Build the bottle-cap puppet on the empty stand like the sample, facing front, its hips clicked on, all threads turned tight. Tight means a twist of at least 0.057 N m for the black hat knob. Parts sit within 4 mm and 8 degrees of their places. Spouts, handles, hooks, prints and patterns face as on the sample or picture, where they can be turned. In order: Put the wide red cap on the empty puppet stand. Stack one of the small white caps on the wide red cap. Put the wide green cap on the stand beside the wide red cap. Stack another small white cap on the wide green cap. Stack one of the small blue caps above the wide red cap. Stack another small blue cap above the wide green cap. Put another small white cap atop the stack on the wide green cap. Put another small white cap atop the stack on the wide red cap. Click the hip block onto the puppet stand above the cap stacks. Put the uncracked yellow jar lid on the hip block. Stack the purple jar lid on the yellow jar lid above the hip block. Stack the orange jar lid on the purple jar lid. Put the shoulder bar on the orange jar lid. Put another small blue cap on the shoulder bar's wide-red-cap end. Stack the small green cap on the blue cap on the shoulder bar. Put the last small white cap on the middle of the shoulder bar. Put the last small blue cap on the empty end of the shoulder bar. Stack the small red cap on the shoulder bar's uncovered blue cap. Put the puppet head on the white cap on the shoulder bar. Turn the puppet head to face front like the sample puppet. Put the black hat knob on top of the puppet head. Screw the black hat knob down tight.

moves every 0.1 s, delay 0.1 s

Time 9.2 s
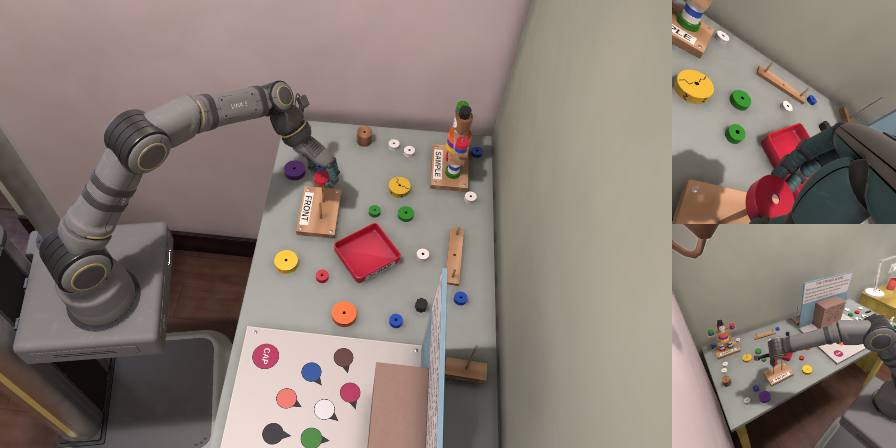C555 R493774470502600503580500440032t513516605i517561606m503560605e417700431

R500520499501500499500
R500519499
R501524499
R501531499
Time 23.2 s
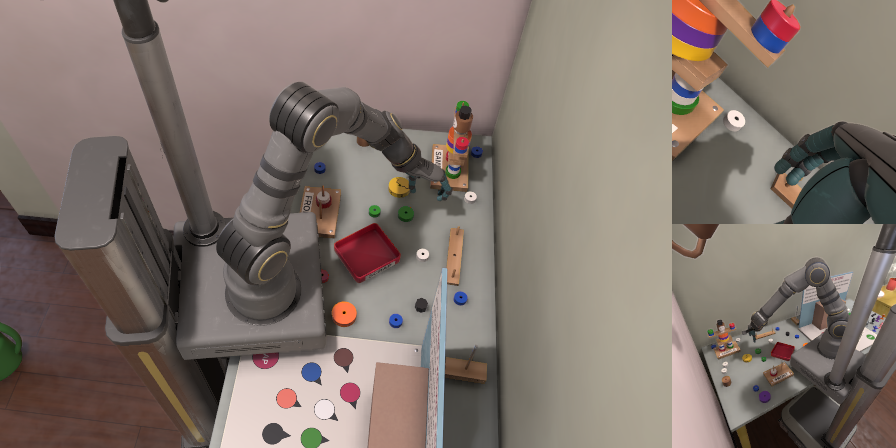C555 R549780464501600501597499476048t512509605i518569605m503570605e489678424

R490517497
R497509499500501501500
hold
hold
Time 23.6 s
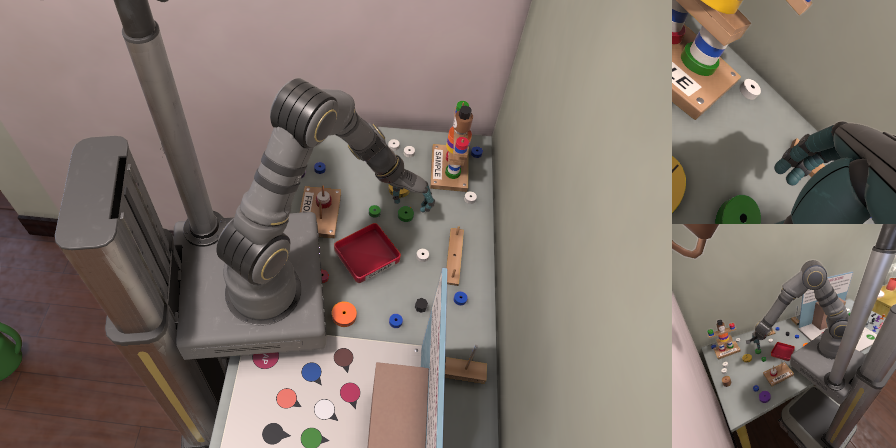C555 R543788463500600500597500474048t512509605i518569605m503570605e489679427

hold
R498505499
R497511500
R496518500
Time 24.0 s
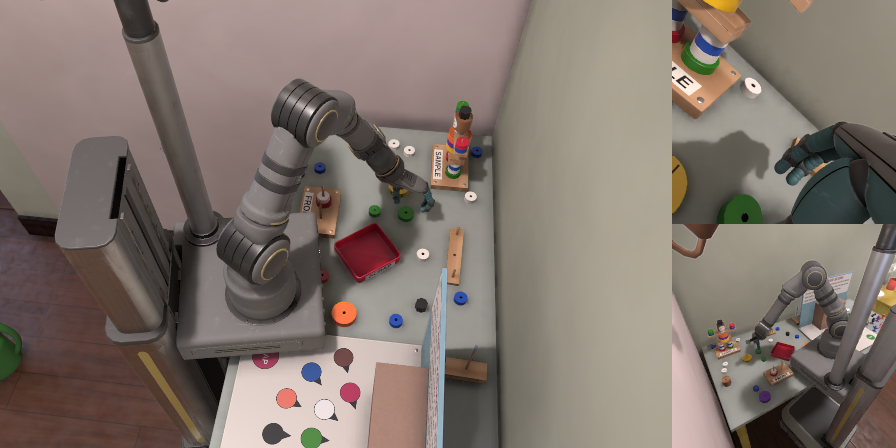C555 R543788463500600500596500473048t512509605i518569605m503570605e489680427

R497520500t500504500i499497500m500497500
R498520500t500506500i499495500m500495500
R499517499i500495500
R500511499t500505500i500495500m500495500
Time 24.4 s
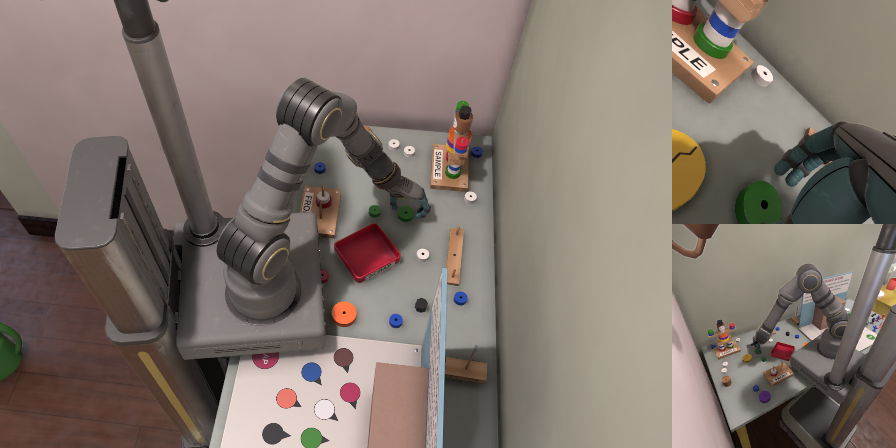C555 R542795464500600500596500473043t512512605i518567605m503567605e491683431

Rt500505500i500495500m500495500
Ri500495500m500495500
Rt500502500i500499500m500495500
Ri500499500m501500500
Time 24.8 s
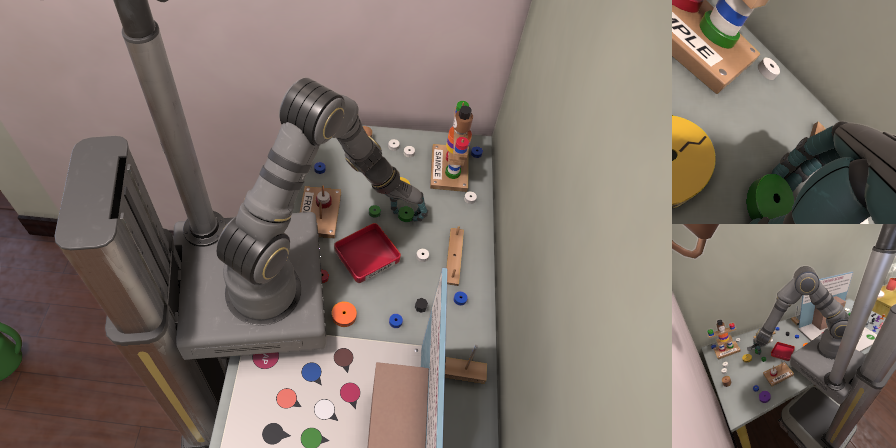C555 R541798464500600500596500473034t512516605i518562606m503562605e492684433

R500499499t501506499i500496500m500499500
R498492499t501509498i500494499m500499499
R494483499m500498499
R482473498500501500500t501508498i500493498m500496499
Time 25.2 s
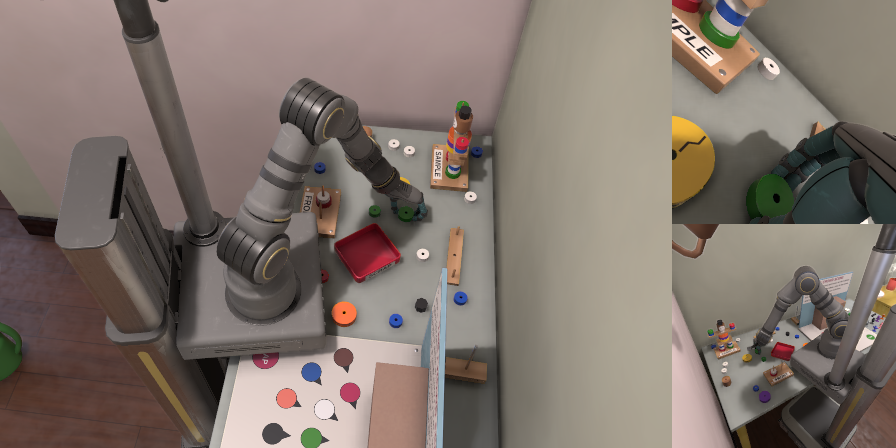C555 R541797464500600500596500473032t513517605i518561606m503562605e492684433

R469468496500502500500
R456467496500503500500
R450469495499504500500i499495499
R446471495499504500500
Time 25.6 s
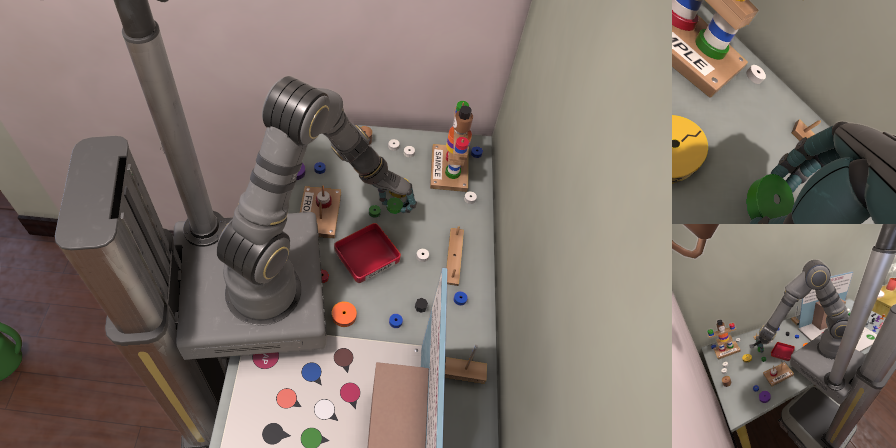C555 R532787463500600500596500472031t513516604i518560605m503560605e485677426

R445472494499504501500
R444472494499504501500
R444473494499504501500
R445475495499504500500
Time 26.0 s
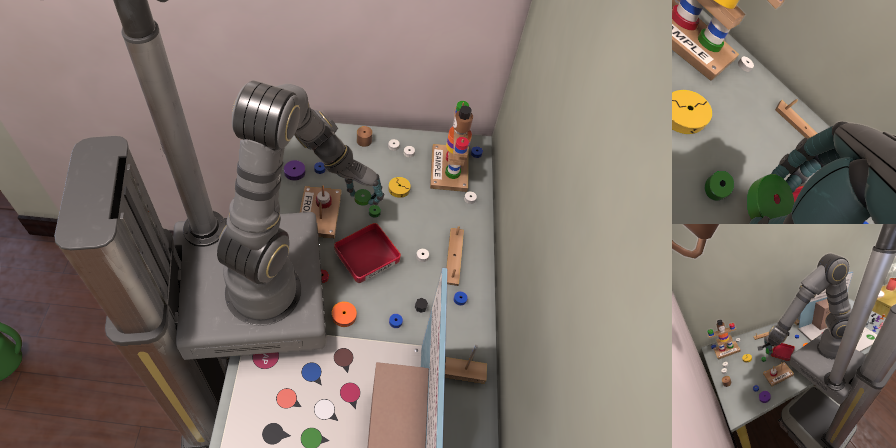C555 R513777461500600500594500467031t513516604i517560605m503560605e474671417

R449479495
R460489496500503501500
R472500496
R486505498
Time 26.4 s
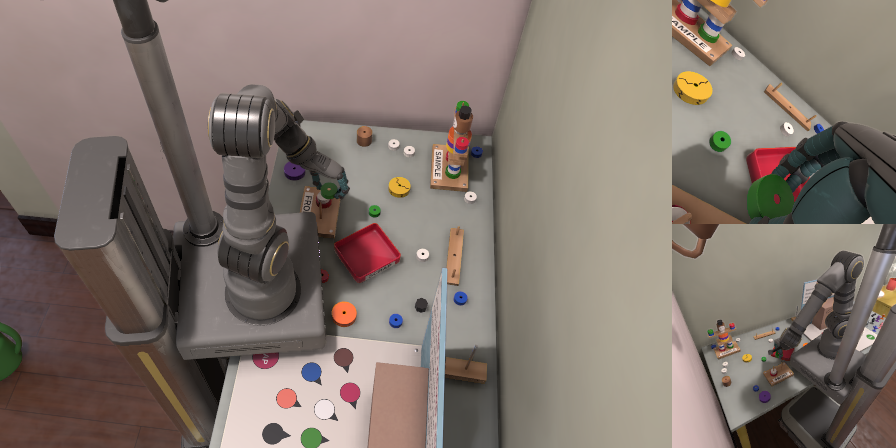C555 R495770460501600499593499464031t513516604i517560605m503560605e467669410

R494504499
hold
hold
Rt500509499
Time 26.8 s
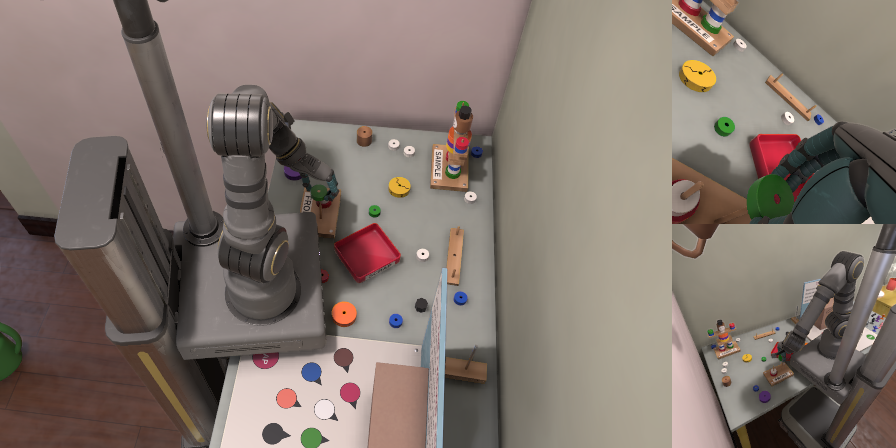C555 R492771459500600499593500463031t513516604i517560605m503560605e467669411

R501501499
R502509499499500500500
R502518498498500500500
R502524499
R501524499
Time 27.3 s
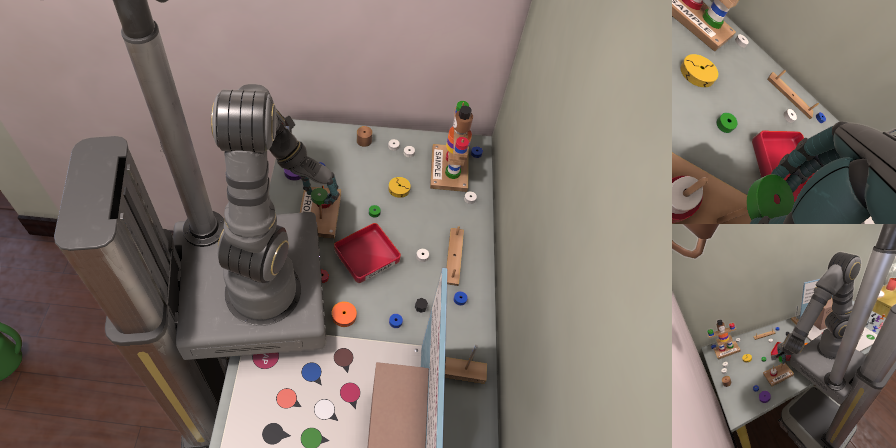C555 R492774459500600498593500463031t512516605i517560605m503560605e468669414

R501521499
R501519499
R501524499
R501530499500500500500
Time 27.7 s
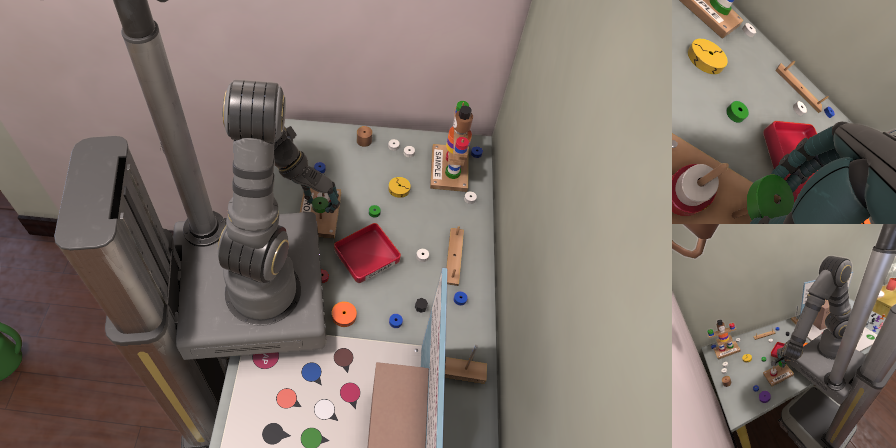C555 R492783459500600497593499463031t512516605i517560605m503560605e471672421

R501531499
R501525499t500507499i500496499m500498499
R500514499t500502500i500499500m500499500
R500506499t500499500i500501500m500501500
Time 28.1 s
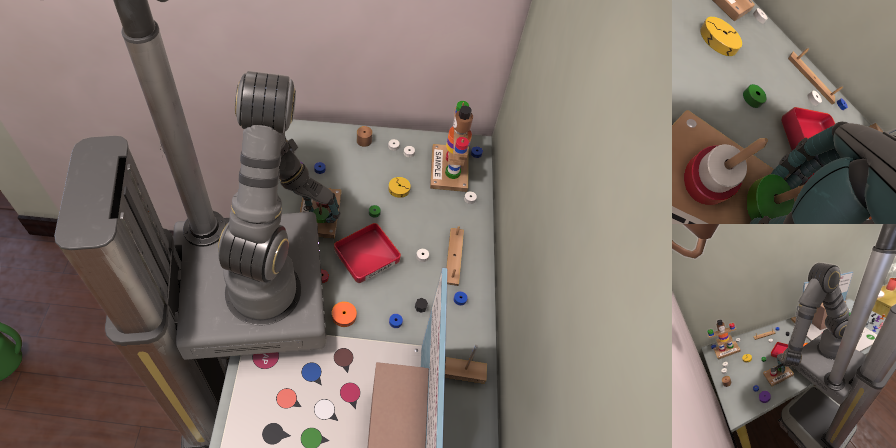C555 R492793459500600497593499463032t512516605i518560605m503561605e474676430

Rt500499500i500501500m500501500
Rt500498500i500502500m500502500
Rt500497500i500502500m500503500
Rt500494500i500506500m500506500
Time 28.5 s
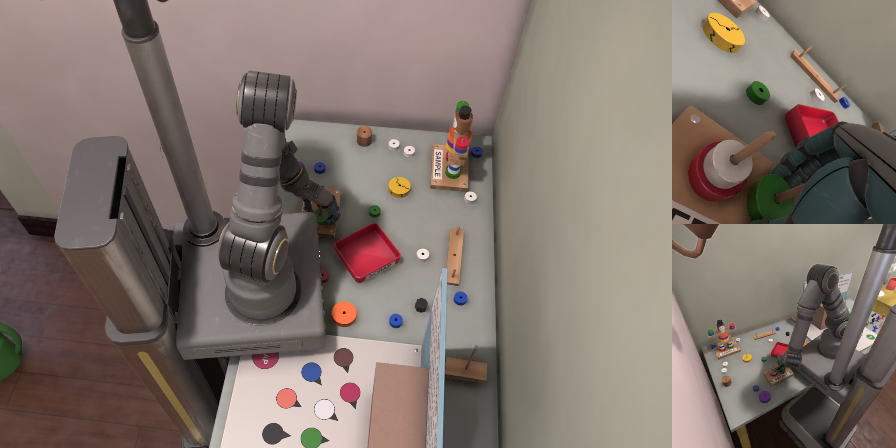C555 R492793459500600497593499463035t512514605i518563605m503562605e474677432

Rt500494500
Rt501495500
Rt501499500
Rt500501500
hold
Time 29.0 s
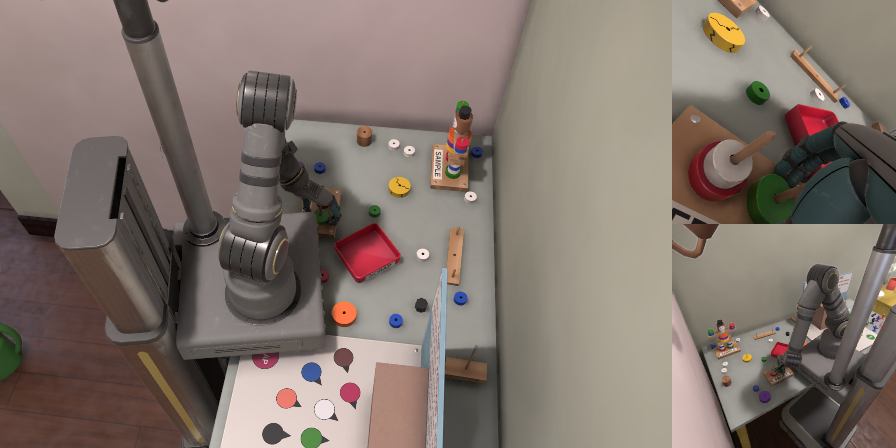C555 R492793459500600497593499463046t513510605i518568605m503568605e474677432

Rt500501500
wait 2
R501489499
R501477499t500503500i500497500m500497500
R501460499i500498500m500499500
R500449499t500508499i500495499m500497499
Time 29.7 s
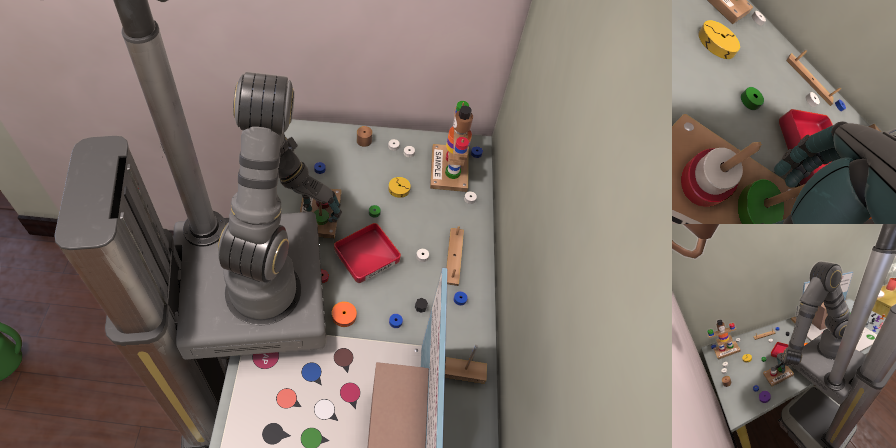C555 R492790459500600497593499463045t513510605i518568605m503567605e474676429

R501442499t500501500i500499500m500499500
R500439500t500505500i500496500m500497500
R501438500t500498500i500501500m500500501
R501438500t500499500i500501500
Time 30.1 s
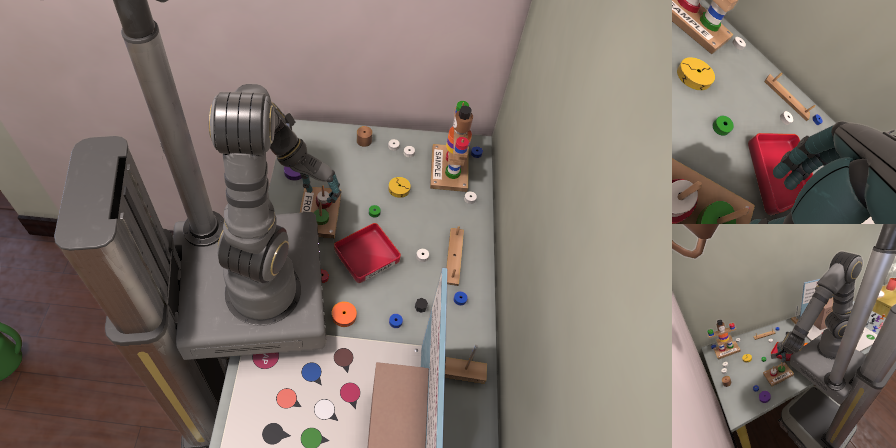C555 R492772459500600498593499463037t513515604i518564605m503565605e468669412

R501438499m500501500
R503439500499499500500
R512444502500494500500
R524453504500489500500
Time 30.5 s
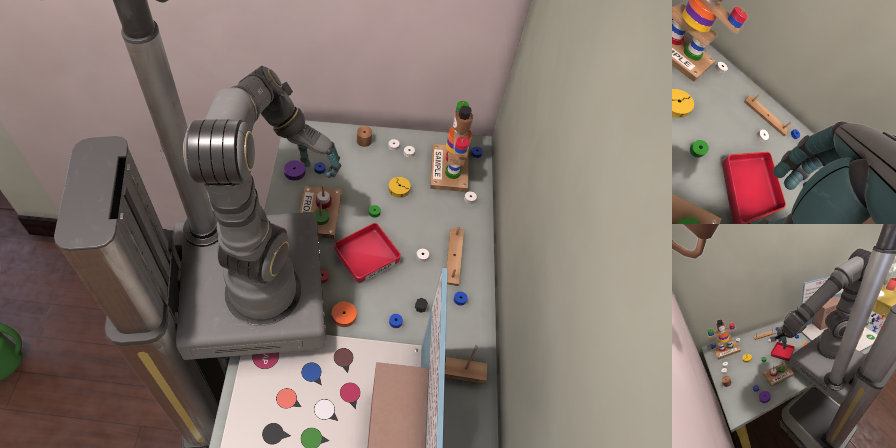C555 R492750459500600498593499463039t513514604i518565605m503565605e461668397

R537469506500483500500
R545484507500479500500
R549495508500477500500
R549500508501476500500
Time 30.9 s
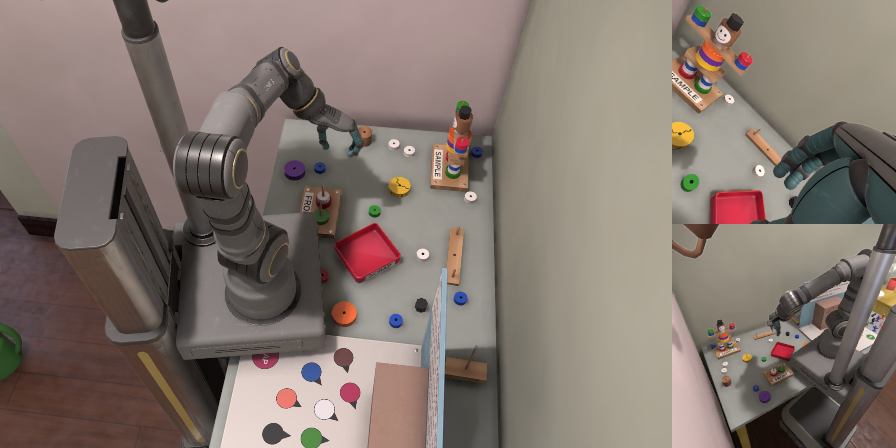C555 R504737461500600497599500483039t513514604i518565605m503565605e459668392

R549501508501476500500
R549501508501476500500
R549500508501476500500
R549501509501476500500
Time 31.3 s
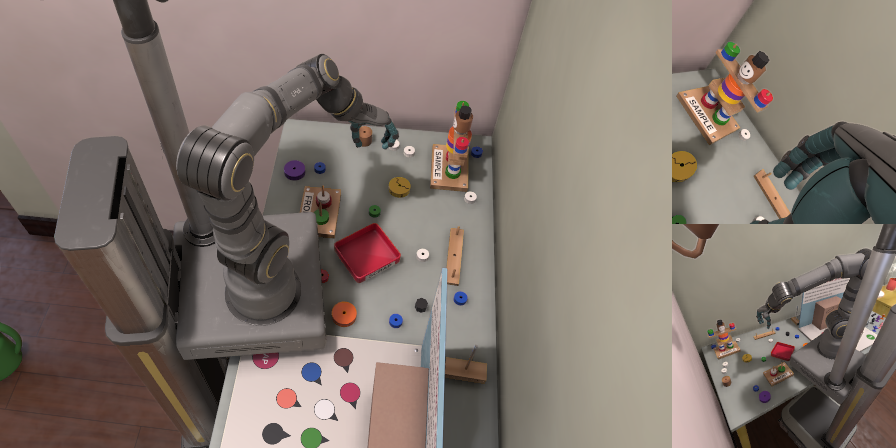C555 R519737464500600498600500508039t513514604i518565605m503565605e460668392

R549501509501476500500
R549501509501476500500
R549500508501476500500
R549500508501476500500
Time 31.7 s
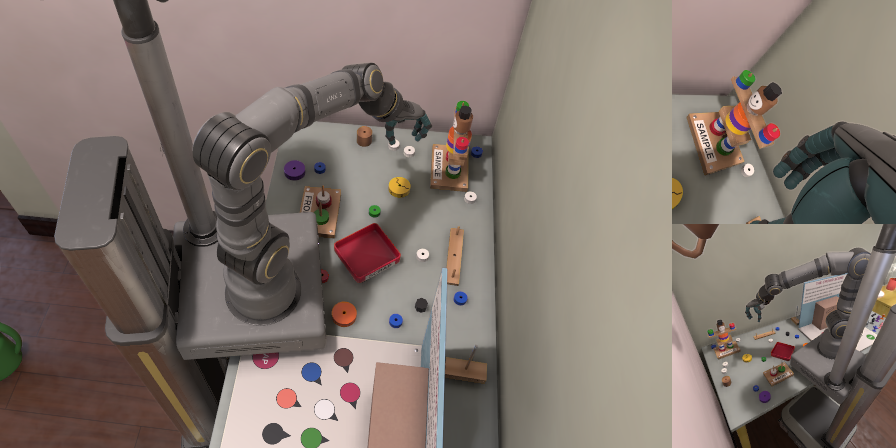C555 R538737468500600498592501539039t513514604i518565605m503565605e465668397

R550500508501476499500
R550500508501476499500
R550500507500476499500
R549500508501476500500
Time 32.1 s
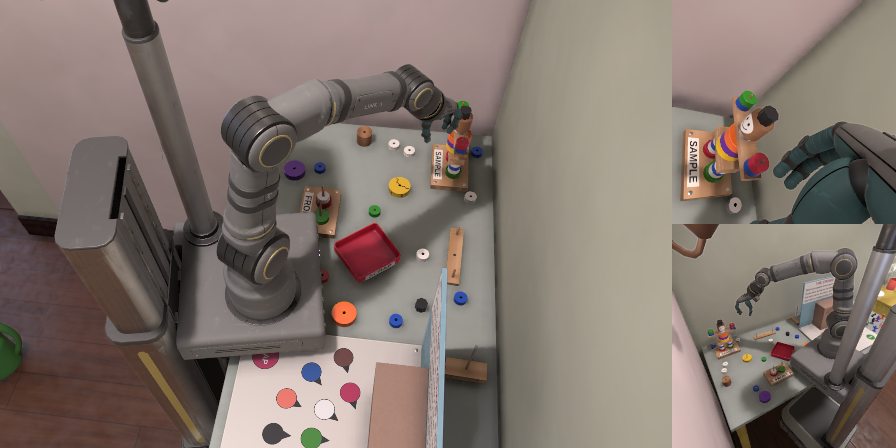C555 R555737471500600499577501563039t513514604i518565605m503565605e474669406

R548501509501476500500
R548503509501476500500
R545512508501477500500
R540524506501480500500
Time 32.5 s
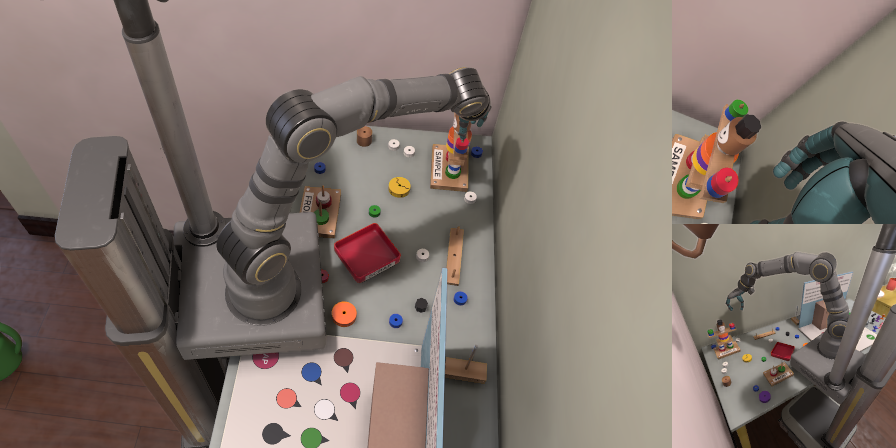C555 R571738474500600499556501583039t513514604i518565605m503565605e489674416

R527539504501486500500
R514549501e523519508
R504554500
R500555499
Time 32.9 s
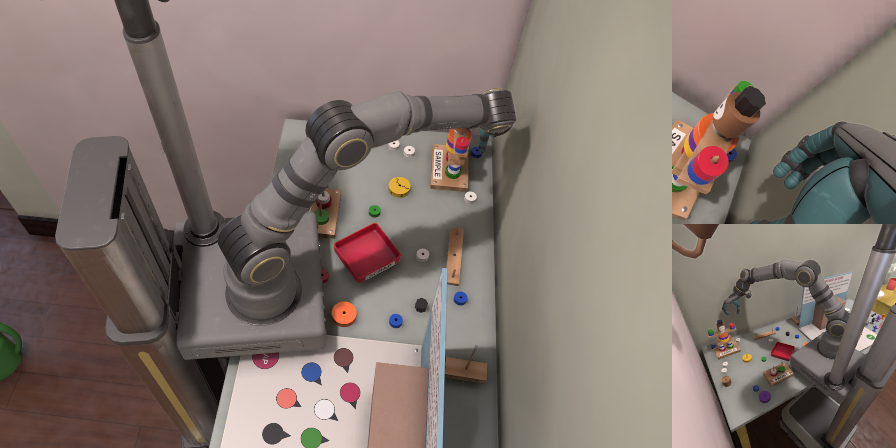C555 R580751476499600499543501590039t513514604i518565605m503565605e503684419

R500555499
R500555499
R500556499
R500554499
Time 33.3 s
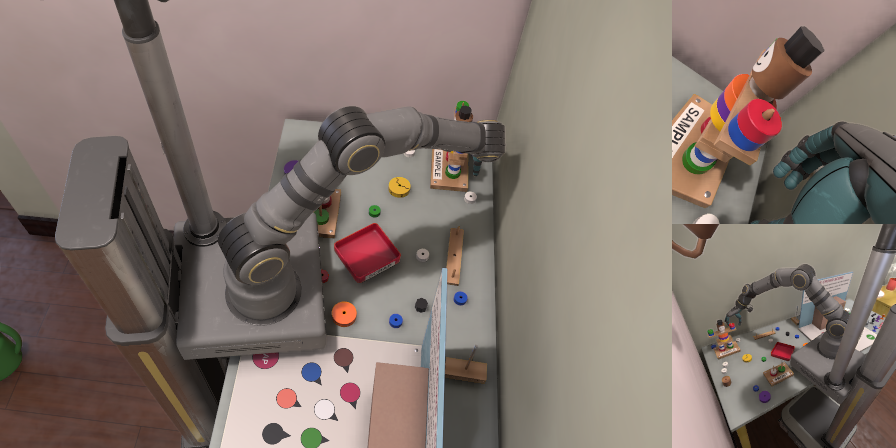C555 R581771476500600499543501590039t513514604i518565605m503565605e508689421

R500547499
R500536499
R500521499
R500509499
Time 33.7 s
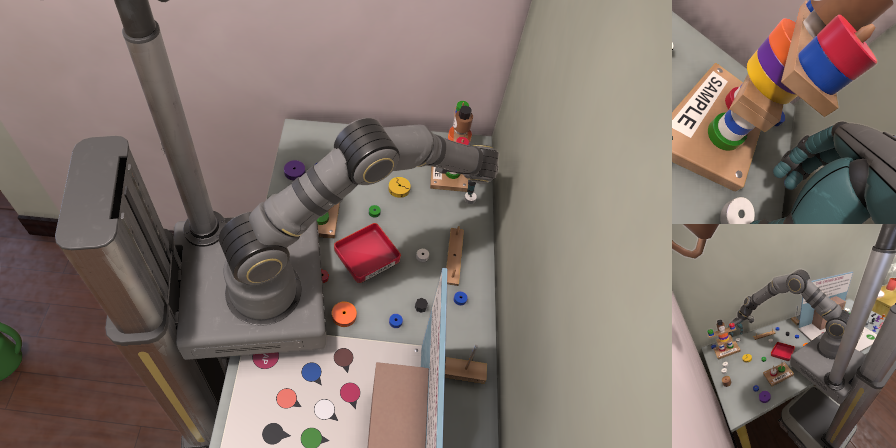C555 R581787476500600499543501590039t513514604i518565605m503565605e514695421

hold
hold
hold
R500505499
R500511498
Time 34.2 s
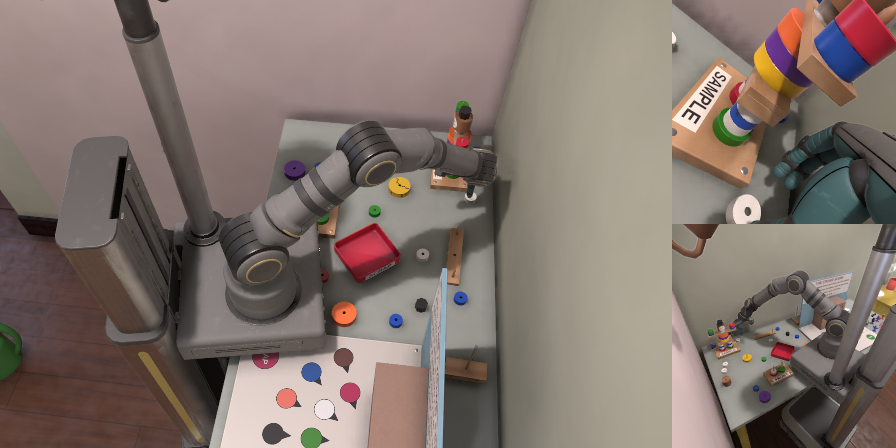C555 R580788476500600500543501590039t513514604i518565605m503565605e515697421

R500517498
R500519498t500503500i500498500m500497500
R500519500t500505500i500496500m500495500
R500517500t500505500i500496500m500495500
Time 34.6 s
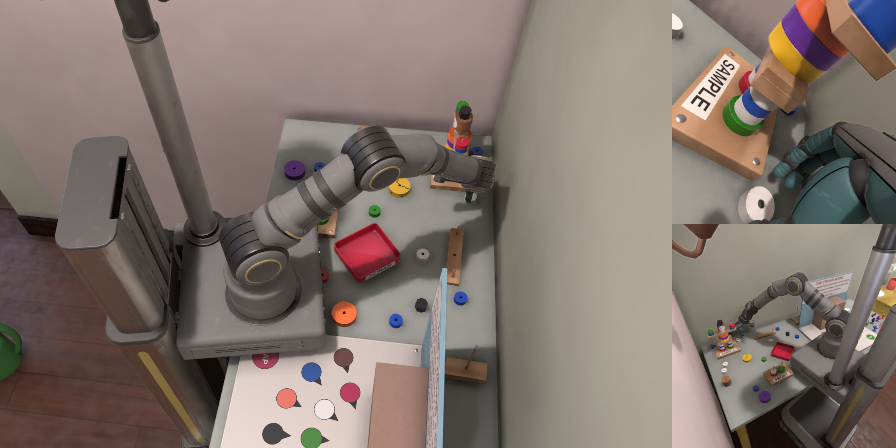C555 R580793475500600499543501590038t513514604i518565605m503565605e517699421

R500511499t500505500i500496500m500495500
Rt500504500i500496500m500495500
R500500499t500504500i500496500m500495500
Rt500504500i500496500m500495500
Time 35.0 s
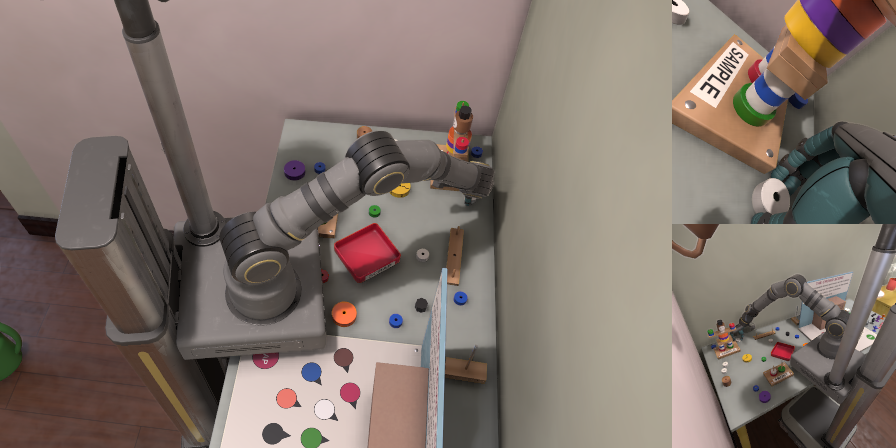C555 R580798475500600500543500590026t513520605i518559605m503558605e519702420

Rt500499500i500496500m500495500
R500498499500501500500t500503499i500499500m500499499
R497491498500502500500t500507498i500498499m500499499
R493482495500504500500t501509498e488482500
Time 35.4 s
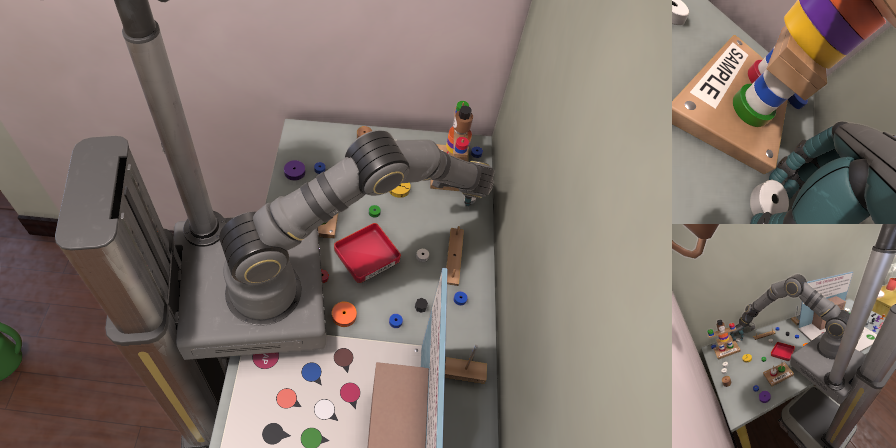C555 R580797475500600499543501590024t513520605i518557605m503555605e518702420

R483476489500510500500i500497499m501498499e480469496
R473476483500516500500t500506499e474462490
R466480479500521500500i500496499m500497499e472461484
R463484478500523500500e472465480
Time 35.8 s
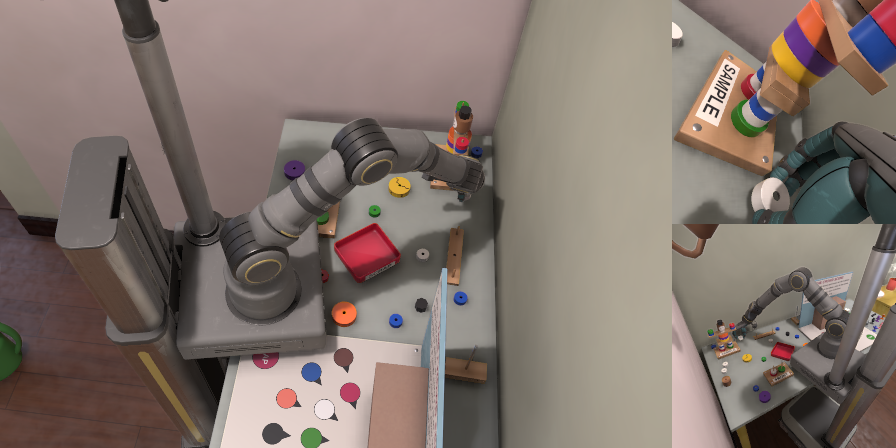C555 R574790472500600500555500584023t513522604i518558605m504556605e513693419

R462487478500524500500
R461489479500523500500e478475474
R461490481500523501500e479479475
R461490482500523501500
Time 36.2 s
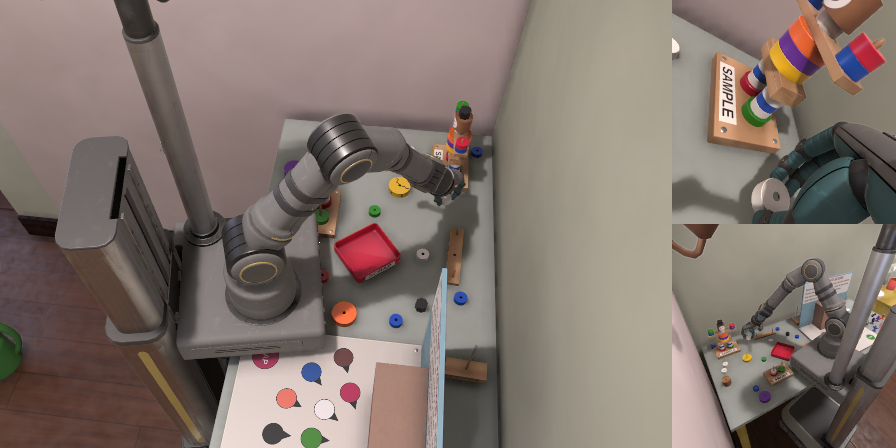C555 R561785464501600500576500565022t513521604i518557605m503556605e504682411

R460490484500523501500
R460489486500523501500
R460489488500523500500
R460489490500523500500
